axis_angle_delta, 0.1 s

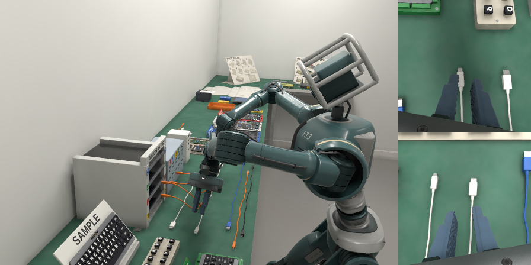R 459 -347 911, 13 -49 -86, -96 -28 1, 22. L 451 162 895, 12 49 -86, 97 -24 0, 18. Base. Camera 239 1263 1544, 19 -93 -31, -98 -21 4

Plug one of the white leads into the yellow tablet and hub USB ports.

right position: -0.4 -2.8 -1.6; rotation: 0.00 0.00 -1.00 8.5
left position: 0.0 0.1 -0.9; rotation: 0.00 0.00 1.00 8.0
base: 0.0 0.0 0.0
